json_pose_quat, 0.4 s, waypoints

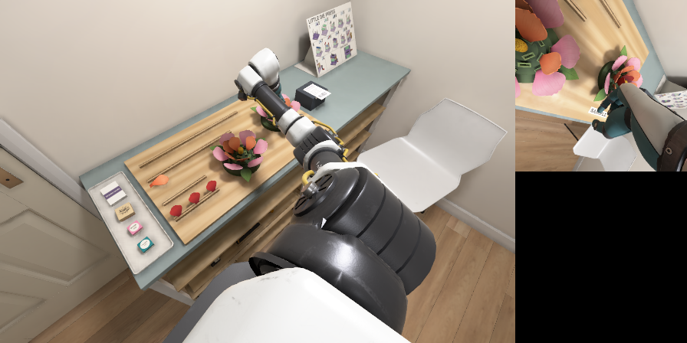R 353 -638 162, -64 -13 -76, 72 -44 -53, 7, tips 15 31 124, 15 62 125, 6 43 74, -10 40 66, -22 39 59. Base. Head -53 53. Camera 36 -66 691, 36 -48 -80, -80 -60 0
{"arm": {"position": [0.353, -0.638, 0.162], "rotation": [0.129, -0.785, -0.513, 0.323], "gripper": 0.007, "thumb": [0.015, 0.031, 0.124], "index": [0.015, 0.062, 0.125], "middle": [0.006, 0.043, 0.074], "ring": [-0.010, 0.040, 0.066], "little": [-0.022, 0.039, 0.059]}, "base": [0.000, 0.000, 0.000], "head": [-0.926, 0.919]}

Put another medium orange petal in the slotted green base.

{"arm": {"position": [0.442, -0.551, 0.162], "rotation": [0.217, -0.832, -0.496, 0.123], "index": [0.016, 0.062, 0.126], "middle": [0.006, 0.044, 0.074], "little": [-0.021, 0.039, 0.060]}}
